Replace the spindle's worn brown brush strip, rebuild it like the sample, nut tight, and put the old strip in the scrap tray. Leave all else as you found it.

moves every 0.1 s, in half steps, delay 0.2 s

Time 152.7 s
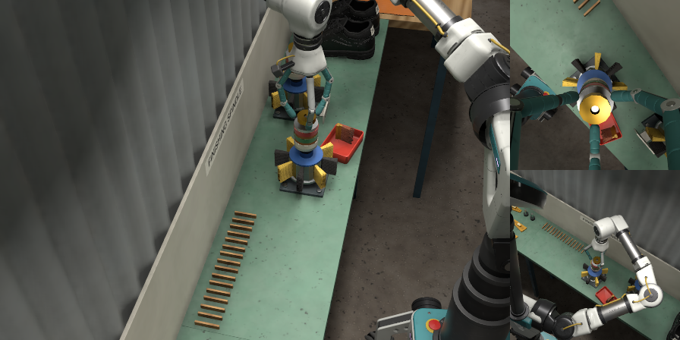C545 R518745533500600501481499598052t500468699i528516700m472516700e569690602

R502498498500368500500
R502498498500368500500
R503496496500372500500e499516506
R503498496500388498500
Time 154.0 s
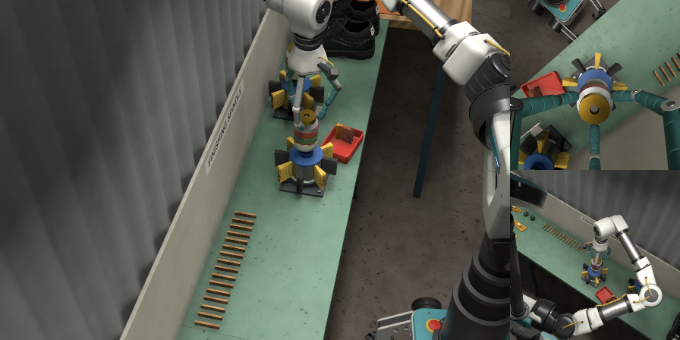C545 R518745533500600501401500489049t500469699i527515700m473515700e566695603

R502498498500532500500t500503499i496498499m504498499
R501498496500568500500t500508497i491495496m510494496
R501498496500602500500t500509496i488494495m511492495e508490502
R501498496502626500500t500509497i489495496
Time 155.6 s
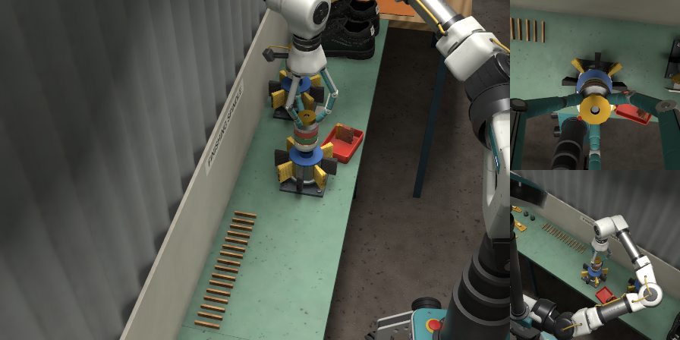C545 R518745533501600501577499564037t500475699i521512699m478512699e571685602

R503496496502640500500
R503496496502640500500
R503496496502638500500e513480497
R503496496502638502500
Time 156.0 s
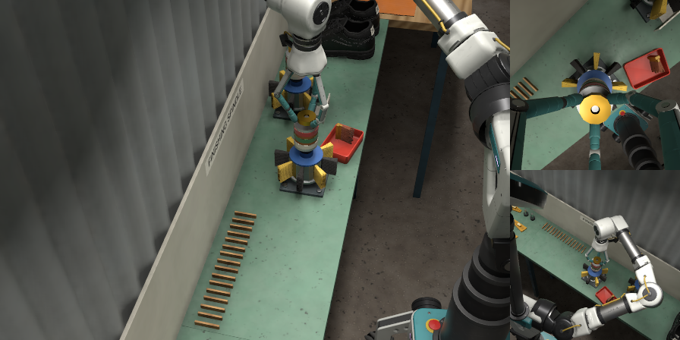C545 R518745533501600501599499487037t500475699i521512699m479512699e573682601

R503496496502638502500e519476498
R503496496500640500500
R503496496500640500500
R503496496500640500500e517476495
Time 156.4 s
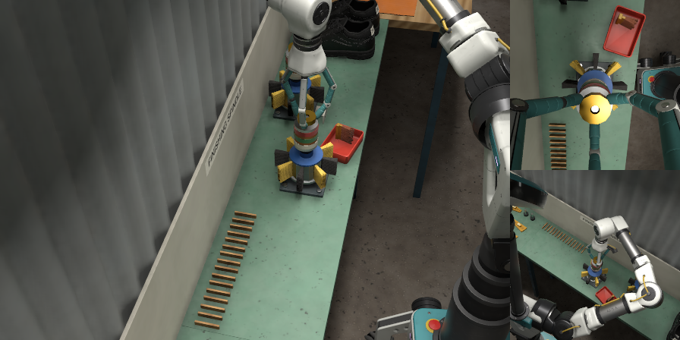C545 R518746533500600501566500425037t500475699i521512699m479512699e575678600

R503496496502636500500
R503496496502618500500
R501496496502594500500i484491495m516491495
R501496496500558500500
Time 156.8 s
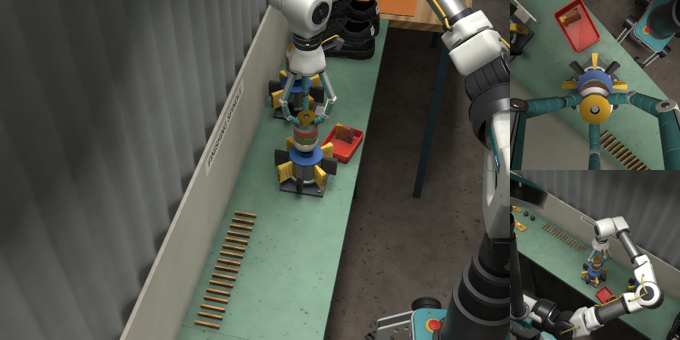C545 R518746533501600500483500401037t500474699i521512699m478511699e577673598

hold
hold
hold
hold
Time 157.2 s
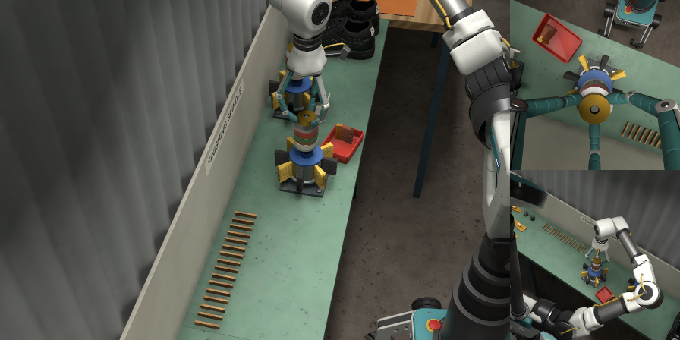C545 R518746533501600500459500409037t500474699i521511699m479512699e578672598

R503496496500494500500t500506499i492496498m508496498
R503496496500482500500t500501500i500500501m500500501
R503496496500454500500t500499500i501500500m499501500
R503498496500426500500t500499500i501500500m499501500e494518509
R500498498500398500500t500498499i502501499m499502499
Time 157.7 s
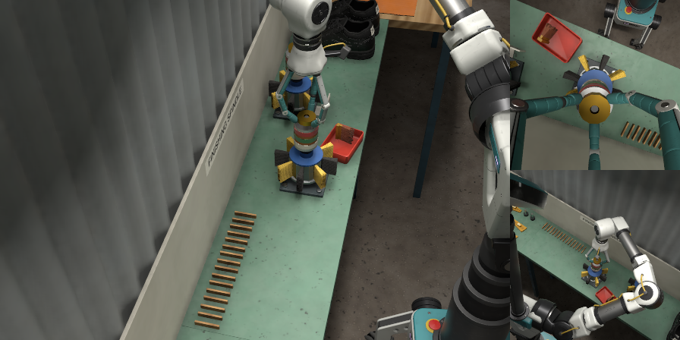C545 R518745533501600500464500407039t500473699i522512700m477512700e578672598

R502498498500382500500t500497500i503501500
R502498498500372500500t500496500i505503500m496503500e489528512
R502498498500368500500
R502498498500368500500
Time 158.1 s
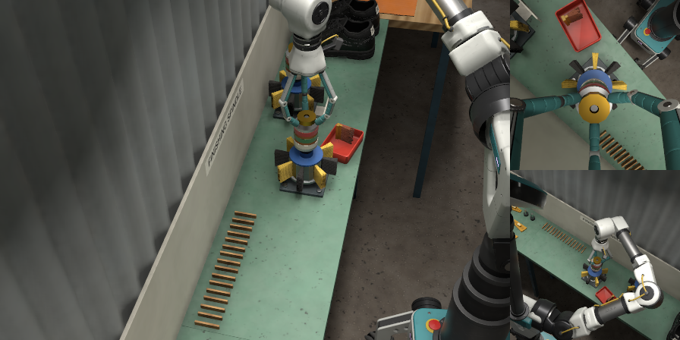C545 R518745532501600500522500403045t500470699i525513699m475513699e576676599

R503498496500368500500m499501500e492526511
R500498498500368500500
R501498496500368500500
R503498496500368500500e490526508
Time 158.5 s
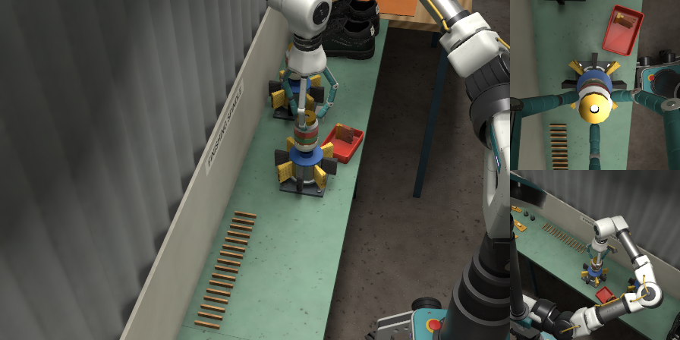C545 R518745533501600501579500438051t500468699i528516699m472516699e574679600

R502498498500368500500
R502498498500368500500
R502496498498368498500e491522504
R501498496498368498500
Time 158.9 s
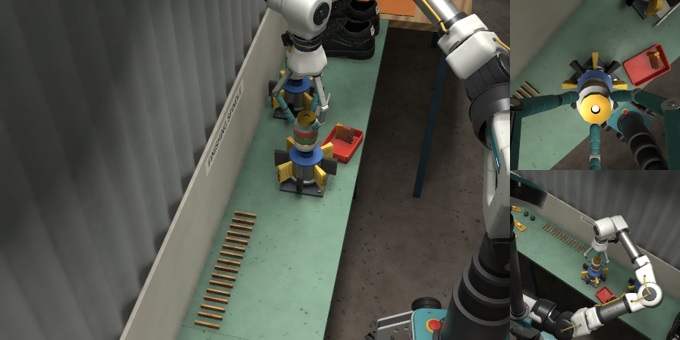C545 R518745533500600501598500521051t500468699i528516699m472516699e572684601

R500498498500368500500
R503498496500368500500e494522507
R502496498500368500500
R503498496498368500500
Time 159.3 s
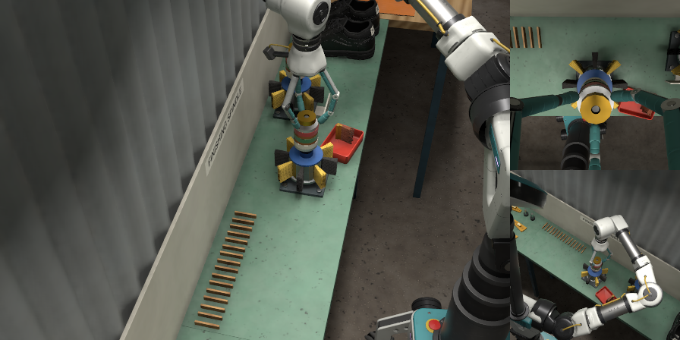C545 R518746533501600501563499578051t500468699i528516699m472516699e570686602

R502498498498368500500e498520508
R502498498498368500500
R502496498500368500500
R503498496500368500500
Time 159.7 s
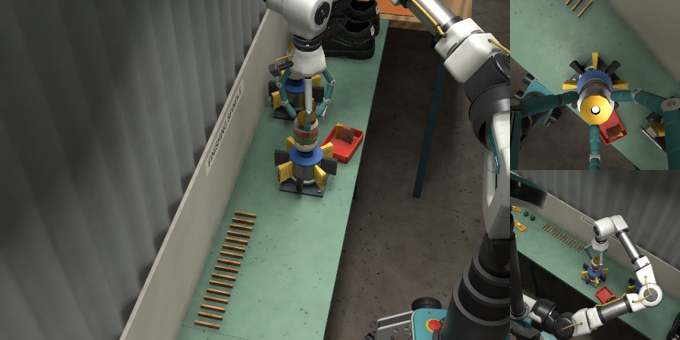C545 R518746533500600501481499598051t500468699i528516699m472516699e569690603

R501498496500370500500e497518505
R503498496500386500500
R503496496500408500500
R503498496500444500500
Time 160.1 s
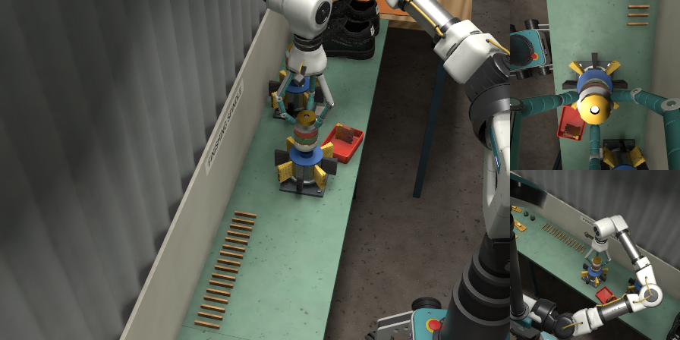C545 R518746533500600501418499557051t500468699i528516699m472516699e568693603

R500498498500472498500
R502498498
hold
hold
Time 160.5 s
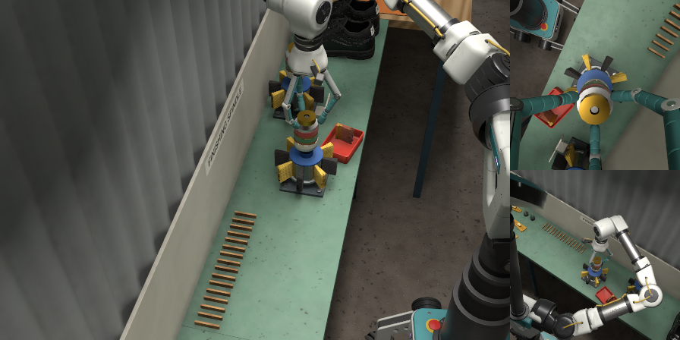C545 R518745533500600501404500527051t500468699i528516699m472516699e567694603

Rt500502500i498499500m502499500
R500498498500504500500t500507500i493496500m507496500
R501498496500514502500t500511500i490495500m510494500
R501498496500532502500t500500501i498500500m501499500
R503498496502568502500t500503499i495498498m506497498
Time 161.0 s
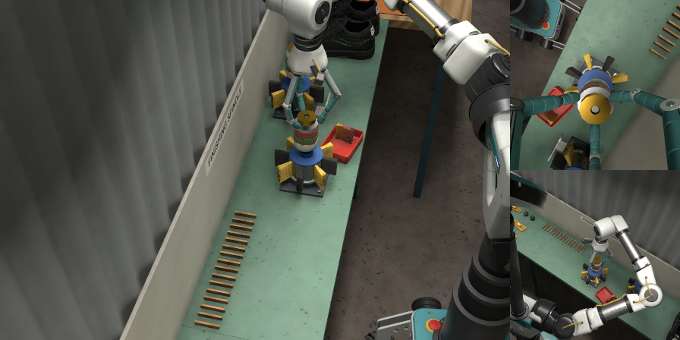C545 R518745533500600501404500528041t500473699i523513699m476514700e567694603

R503498496502602500500t500508497i489494496m513493495e510486502
R503498496502626500500t500512496i486492495m515491495
R502498498500636500500t500512496i485492495m515490495
R500496498500640502500t500511497e512488502
